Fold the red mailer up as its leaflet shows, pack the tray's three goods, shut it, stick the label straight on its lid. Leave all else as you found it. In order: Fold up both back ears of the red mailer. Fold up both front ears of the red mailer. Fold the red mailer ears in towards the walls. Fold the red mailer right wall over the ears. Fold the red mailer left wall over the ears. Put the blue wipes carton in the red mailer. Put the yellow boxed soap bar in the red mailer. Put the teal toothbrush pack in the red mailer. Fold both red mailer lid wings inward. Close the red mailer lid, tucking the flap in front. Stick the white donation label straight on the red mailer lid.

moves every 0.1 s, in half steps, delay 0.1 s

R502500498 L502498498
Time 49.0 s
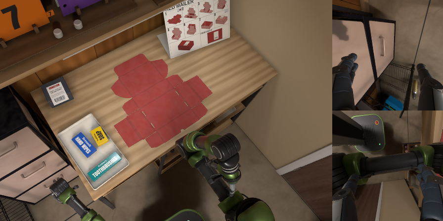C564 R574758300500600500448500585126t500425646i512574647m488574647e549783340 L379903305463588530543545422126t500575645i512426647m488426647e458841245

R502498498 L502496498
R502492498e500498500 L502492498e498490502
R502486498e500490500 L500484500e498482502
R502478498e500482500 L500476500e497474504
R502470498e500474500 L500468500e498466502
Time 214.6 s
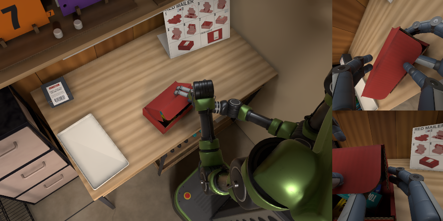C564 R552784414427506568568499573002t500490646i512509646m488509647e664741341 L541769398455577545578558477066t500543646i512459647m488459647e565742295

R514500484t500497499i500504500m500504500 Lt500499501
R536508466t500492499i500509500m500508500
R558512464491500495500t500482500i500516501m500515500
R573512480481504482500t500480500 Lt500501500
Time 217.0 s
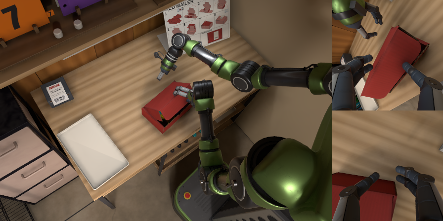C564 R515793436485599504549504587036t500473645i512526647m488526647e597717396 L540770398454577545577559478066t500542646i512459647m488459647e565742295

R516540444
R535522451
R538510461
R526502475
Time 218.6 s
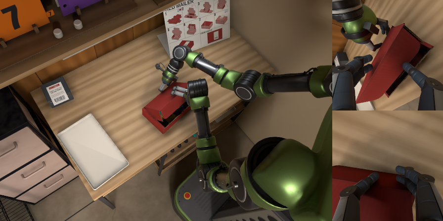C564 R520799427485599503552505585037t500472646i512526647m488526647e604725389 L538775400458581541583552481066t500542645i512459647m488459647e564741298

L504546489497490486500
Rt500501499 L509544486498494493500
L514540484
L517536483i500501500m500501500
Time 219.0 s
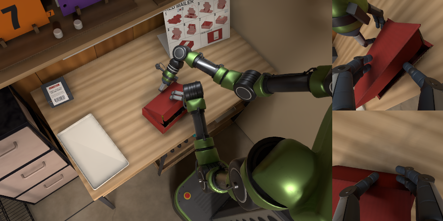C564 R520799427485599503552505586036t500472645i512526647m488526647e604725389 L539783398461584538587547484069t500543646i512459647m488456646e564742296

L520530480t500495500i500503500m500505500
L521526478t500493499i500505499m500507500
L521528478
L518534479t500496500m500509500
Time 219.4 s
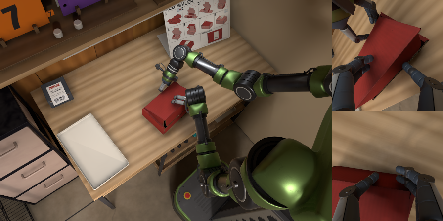C564 R520799427486599503551505586036t500473645i512526647m488526647e604725389 L542788395461584538587547485063t500539645i512463646m488454646e565742292

R501498498 L515540482t500498500i500501500m500507500
L513548483
L507552488t500505501i500499501m500506500
L504536495t500506501i500495501m500504500
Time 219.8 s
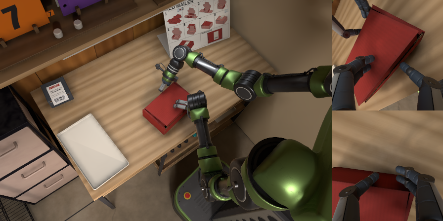C564 R520799427485599503551505586036t500473645i512526647m488526647e604725389 L544794393461584538587547485060t500537645i512464646m488456646e566743289

L504520495m500504500
Lt500504500m500504500
Lm500505500
L503502497
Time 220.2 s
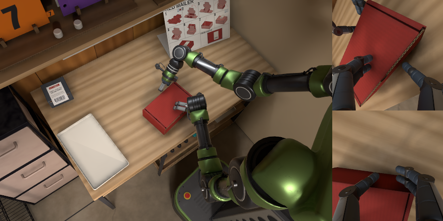C564 R520799427485599503551505586036t500473645i512526647m488526647e604725389 L544797393461584538587548485067t500542646i512459647m488456646e566743289

Lm500506500
Lm500507500
Lm500508500
hold
R501496496 Lm500508500
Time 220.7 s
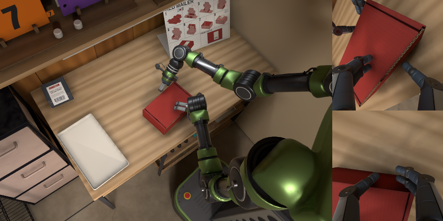C564 R520799427485599503551505586036t500473645i512526647m488526647e604725389 L544797392461584538587548485067t500542645i512459647m488457647e566743289

R502496494 Lm500508500
Lm500509500
hold
hold
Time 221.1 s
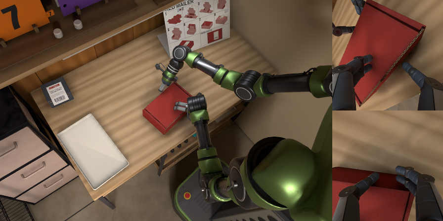C564 R520798427486599503551505586036t500473645i512526647m488526647e604725388 L544797392461584538587548485066t500542645i512459647m488459647e566743289

hold
R500488500t500503501i500497500m500497500 L499460497m500504500
R499476502t500503499i500497499m500497499 L491424495500500500500t500496500i500503500
R499468502t500502500i500497500m500497500 L462412482502502507500t500490499i500508499m500505499
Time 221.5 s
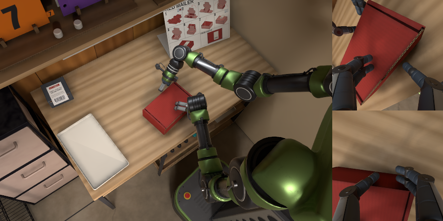C564 R520797427485599503551505586033t500474645i512524647m488524647e604725388 L544792392461584538587547485063t500542645i512459647m488463647e566743289

R499466502t500503499i500497499m500497499 L430430466503504514500t500485498i500511499m500508499
R500466500t500507499i500494499m500494499 L402456453503506520500t500501500i500501500m500498500
R498466499t500501500i500499500m500499500 L387468448504506523500t500505501
R500468500497500501500t500499501i500502501m500501501 L381476446504506523500i500495500
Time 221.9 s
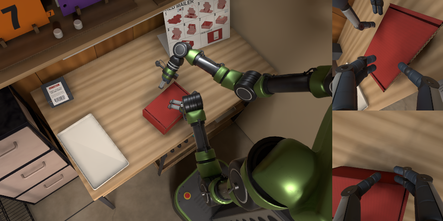C564 R520791428485599503551505586024t500479644i512520646m488520646e605726388 L527782385454578542580557483056t500537645i512464647m488464647e566743285

R502468501493500502500i500503501m500503501 L382478444506506525500i500497500
R506468500490502503500 L381480446506506525500
R509470499490502505500 L382480444504504525500
R509470499488502504500 L381480446504504525500
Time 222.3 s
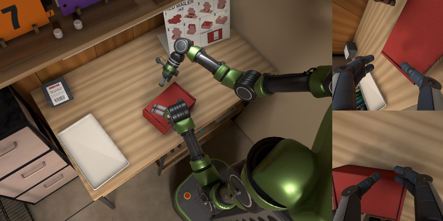C564 R520786428483599498552511585029t500476646i512522647m488523647e605726389 L506778376445570546571568482059t500539646i512462646m488462647e567743280

R509472499487502506500 L382482444504504525500
R509472499485502505500 L382486444504506525500
R511474498485502507500 L382488444504506525500
R514478497480502508500 L381492446504506525500
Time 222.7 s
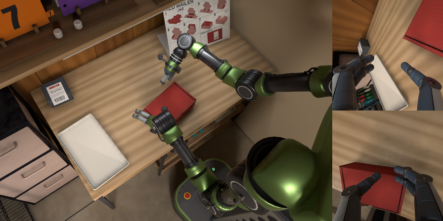C564 R521782427481598491552518583029t500476646i512523647m488523647e607726390 L488776368439562549562576481059t500539646i512462646m488462647e567743279

R517482495478502509500 L380492445506506525500
R517484494477504511500 L380494445506504525500
R518484496477504511500 L380496443506504525500
R519484494477504511500 L380498443504504525500
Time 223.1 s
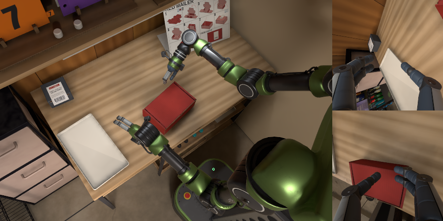C564 R524779427475594479553532579029t500476646i512523647m488523647e609726392 L467775359432551553549585482059t500539646i512462646m488462647e565743281

R519486494475502510500 L380502443504506525500
R519486494475502510500 L380502445504506523500
R519486494475504510500 L380504445504506523500
R519484494477504511500 L380502445504504525500
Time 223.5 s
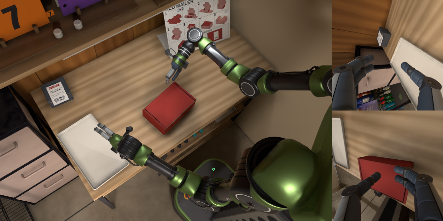C564 R527776426469589466551546572029t500476646i512523647m488523647e612727394 L445775349428540558537591482059t500539646i512462646m488462647e557743284

R519486494477504511500 L380504443504504525500
R519486494477504511500 L380502443504504525500
R517486494478502509500 L387502448504506523500
R512490496 L422502463503504516500
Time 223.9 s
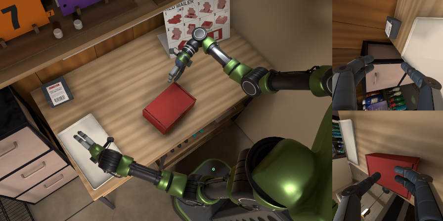C564 R529774424463581455550559564029t500476646i512523647m488523647e614727395 L424776340426528561522596484059t500539646i512462646m488462647e545741285

R507494498492500504500 L461500479
hold
hold
hold
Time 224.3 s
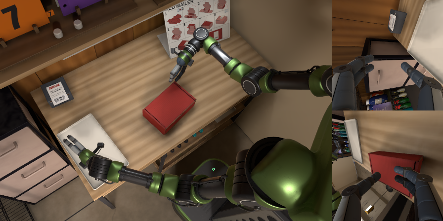C564 R530773424461579452549562562029t500476646i512523647m488523647e614727395 L419776338425525562519597484059t500539646i512462646m488462647e542740285

hold
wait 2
L504498501
hold
hold
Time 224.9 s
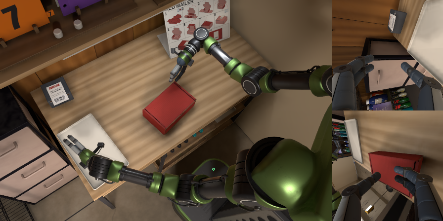C564 R530773424461579452549562562029t500476646i512523647m488523647e614727395 L419776338425525562519597484059t500539646i512462646m488462647e542740285

hold
hold
B500503497
B501513487
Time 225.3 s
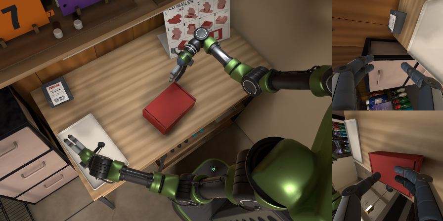C564 R530773424461579452549562562029t500476646i512523647m488523647e614727395 L419776338425525562519597484059t500539646i512462646m488462647e542740285

B503526472
B505539458
B506549448
B507555441
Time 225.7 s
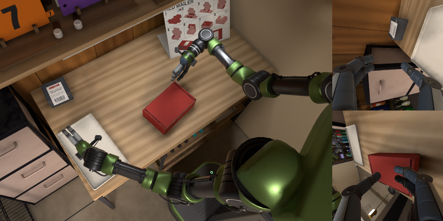C564 R533773425456579457556562556029t500476646i512523647m488523647e613727387 L413775352433525570517597482059t500539646i512462646m488462647e528739286

B508558438
B508556439
B507551445
B506543453
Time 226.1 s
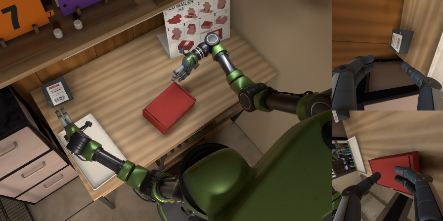C564 R535773425449579465565561545029t500476646i512523647m488523647e608727374 L404776375446525581514597479059t500539646i512462646m488462647e506740289

B504532465
B502518479
hold
hold
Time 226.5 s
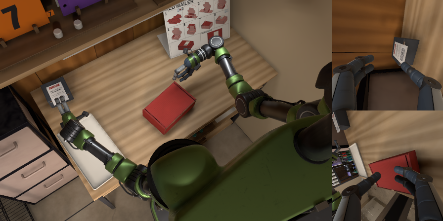C564 R536773426447579469568561540029t500476646i512523647m488523647e606727369 L402776385452525584512597478059t500539646i512462646m488462647e499740292

hold
hold
hold
hold
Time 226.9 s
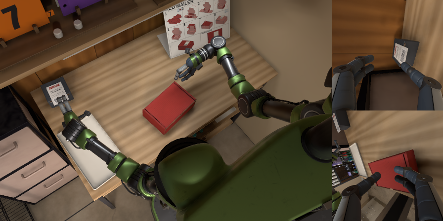C564 R537773426447579469568562540029t500476646i512523647m488523647e606727369 L404776385452525584512597478059t500539646i512462646m488462647e499740292

hold
hold
hold
hold
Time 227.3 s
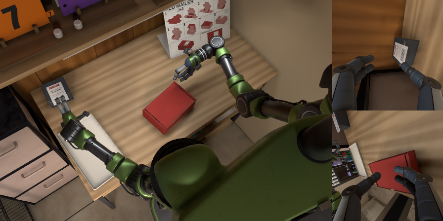C564 R537773426447579469568562540029t500476646i512523647m488523647e605727369 L403776384452525584512597478059t500539646i512462646m488462647e499740292

hold
hold
hold
hold
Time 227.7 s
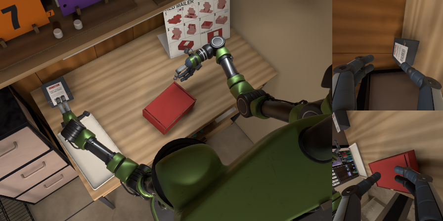C564 R537773426447579469568562540029t500476646i512523647m488523647e606727369 L403776384452525584512597478059t500539646i512462646m488462647e499740292

L494534504t500498500i500502500m500502500
L484570508t500495500i500505500m500505500
L478600512502498500500
L472602518t500495500i500505500m500505500
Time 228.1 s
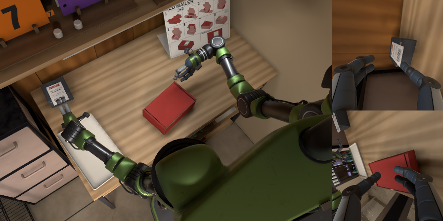C564 R537773426447579469568562540029t500476646i512523647m488523647e606727369 L401785386452524584512597479053t500535646i512466647m488465647e495738294

L470578530t500495500i500505500m500505500
L466546544t500495500i500505500m500505500
L467520554t500495500i500505500m500505500
L469506556t500494500i500505500m500505500
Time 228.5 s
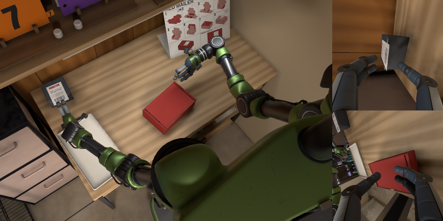C564 R537773426447579469568561540029t500476646i512523647m488523647e606727369 L395796393451523584512597480042t500530646i512471647m488471647e485733302

L478500540t500494500i500505500m500505500
Lt500494500i500505500m500505500
Lt500494500i500505500m500505500
L502496498t500494500i500505500m500505500
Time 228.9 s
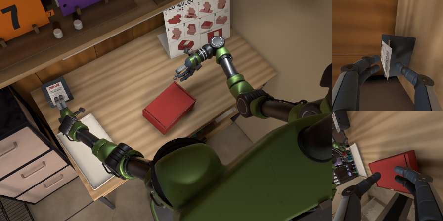C564 R537773426447579469568562540029t500476646i512523647m488523647e606727369 L392797398451524584512597479029t500523646i512476647m488476647e479728307

Lt500494500i500505500m500505500
Lt500494500i500505500m500505500
Lt500494500i500505500m500505500
Lt500494500i500505500m500505500
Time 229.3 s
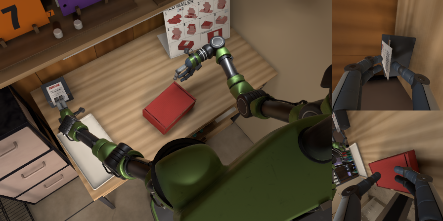C564 R537773426447579469568562540029t500476646i512523647m488523647e606727369 L392797398451524584512597479017t500516646i512482647m488482647e479728308

Lt500494500i500505500m500505500
Lt500494500i500505500m500505500
Lt500494500i500505500m500505500
L502494498t500495500i500505500m500506500
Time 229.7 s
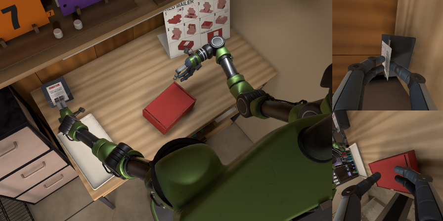C564 R537773426447579469568562540029t500476646i512523647m488523647e606727369 L392797398451524584512597479004t500509646i512487647m488487647e479728308

L502484498506498504500i500505500m500506500
L502472498512498508500i500505500m500506500
L504460498518500512500i500505500m500501500
L504450496520500514500t500495498i500502499m500503498
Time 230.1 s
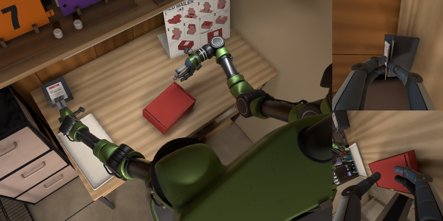C564 R537773426447579469568562540029t500476646i512523647m488523647e606727369 L392793398450518585509598485000t500507647i512492647m488492648e481730306

L506440492524500516500t500490495i500505497m500506496
L506434492526500516500t500486493i500508496m500511495
L506450492520500512500t500486493i500510495
hold
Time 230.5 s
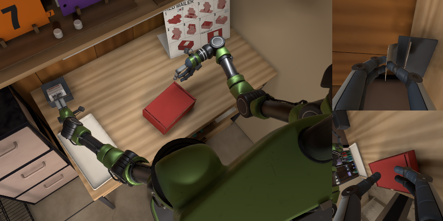C564 R537773426447579469568562540029t500476646i512523647m488523647e606727369 L392783397449502586501600498000t500505645i512492647m488492646e486733302

Lt500488494
hold
hold
hold
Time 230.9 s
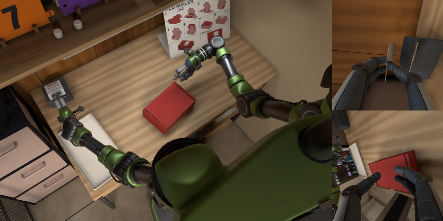C564 R537773426447579469568562540029t500476646i512523647m488523647e606727369 L392782397449500586500600500000t500505645i512492646m488492646e486734301

hold
hold
L502496498
hold
